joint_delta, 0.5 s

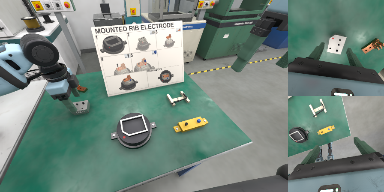R joints 153 61 -81 111 -61 116 -121, 397 -310 266, 0 0 -100, 0 -100 0, 110. L joints 122 42 -83 96 91 -97 -29, 546 223 58, 0 1 -100, 99 11 0, 72. Torso joints 342. Base. Head -8 46. Camera 215 -12 393, 69 -10 -72, -15 -99 0

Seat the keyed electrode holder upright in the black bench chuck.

R500500500500500500501500 L467503491505473528494500 B500500500
